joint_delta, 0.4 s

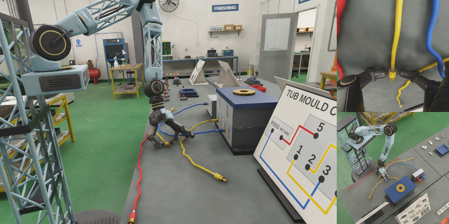R joints -21 61 -23 132 -2 -13 7, 495 -107 5, 9 -33 -94, 99 10 6, 27, tips 0 -26 157, 30 126 155, 0 24 160, -30 125 157. Torso joints 701. Camera 260 -1000 457, 26 92 -30, 96 -29 -5

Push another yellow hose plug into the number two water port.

R499511502492503499501497t500502502i500497503m500496500r500500500
